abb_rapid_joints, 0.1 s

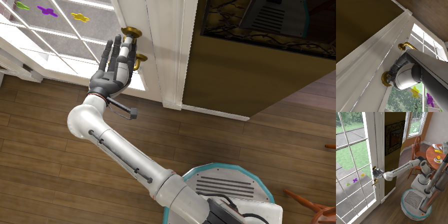R joints -61 31 78 -86 75 -104, 624 481 1153, 98 -14 12, 12 -3 -99, 2, tips 20 56 176, 29 79 178, 6 79 178, -18 73 173, -39 77 155. Torso joints 481. Camera 291 308 2076, 15 3 -99, 13 -99 -1
MoveAbsJ [-61.0,30.8,78.1,-86.1,74.6,-104.4], vmax, fine, tool0;
g_MoveTo 2.0;
Set_thumb [20.1,55.6,175.9];
Set_index [28.7,78.9,177.9];
Set_middle [5.6,79.0,177.7];
Set_ring [-17.6,73.3,172.8];
Set_little [-39.1,76.6,154.9];
Set_torso [481.3];

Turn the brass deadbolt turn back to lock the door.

MoveAbsJ [-59.8,30.8,78.3,-86.3,72.8,-104.1], vmax, fine, tool0;
g_MoveTo 0.0;
Set_thumb [25.2,88.6,160.9];
Set_index [27.9,56.9,168.9];
Set_middle [6.7,68.4,172.7];
Set_ring [-17.6,73.2,172.8];
Set_little [-39.0,76.6,154.9];
